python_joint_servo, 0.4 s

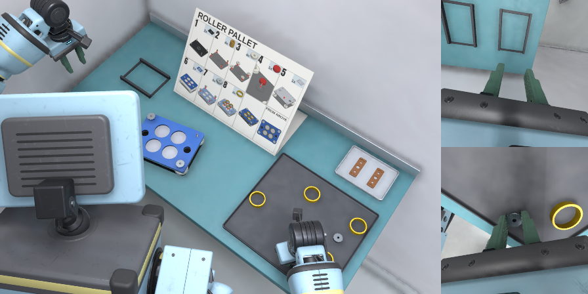R joints 122 125 -91 139 90 -90 -9, 213 -495 27, 1 1 -100, 38 -92 -1, 24. L joints 142 19 -89 53 102 -108 -89, 627 181 251, 1 0 -100, -82 57 0, 35. Torso joints 355. Base. Camera -142 -366 1231, 49 9 -87, 14 -99 -2
right.servo_j([2.122, 2.185, -1.580, 2.425, 1.578, -1.568, -0.151])
right.gripper.move(0.024)
left.servo_j([2.483, 0.323, -1.549, 0.922, 1.774, -1.892, -1.546])
left.gripper.move(0.035)
torso.move(0.355)
base.move(0.000, 0.000, 0.000)

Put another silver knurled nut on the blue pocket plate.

right.servo_j([2.172, 2.058, -1.378, 2.420, 1.743, -1.748, -0.180])
right.gripper.move(0.000)
left.servo_j([2.489, 0.320, -1.563, 0.918, 1.783, -1.887, -1.255])
